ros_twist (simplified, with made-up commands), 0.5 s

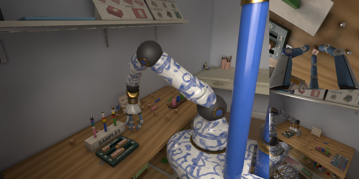R 471 48 31, 0 11 -99, -1 -99 -11, 30, tips 0 -23 146, 20 12 147, -20 11 147. Base. Camera -120 653 546, 64 -70 -32, -75 -65 -9

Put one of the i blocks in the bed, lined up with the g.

twist: {linear: {x: 0.000, y: 0.000, z: 0.000}, angular: {x: 0.00, y: 0.00, z: 0.00}}
gripper: {position: 0.018}
thumb: {thumb_x: 0.000, thumb_y: 0.010, thumb_z: -0.001}
index: {index_x: -0.013, index_y: -0.008, index_z: -0.003}
middle: {middle_x: 0.013, middle_y: -0.006, middle_z: -0.003}
cmd_vel: {linear: {x: 0.000, y: 0.000}, angular: {z: 0.000}}
